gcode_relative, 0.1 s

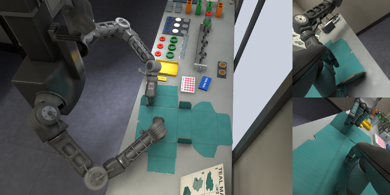R 479 -40 0, 1 0 -100, -3 100 0, 31, tips 15 16 107, 16 79 108, 6 44 74, -10 40 66. L 414 118 39, 0 -17 -98, -2 98 -17, 31, tips 16 -15 107, 16 -78 108, 6 -44 74, -10 -40 66. Base. Camera 530 -656 1178, -10 58 -81, 99 13 -2

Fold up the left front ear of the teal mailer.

T1 G91 G1 X0.0 Y0.0 Z0.0 A0.0 B0.0 C0.0 S33.7
T1 M100 (index) 0.1 -1.3 0.4
T2 G91 G1 X0.5 Y-15.1 Z2.2 A-1.6 B-0.4 C0.0 S30.0
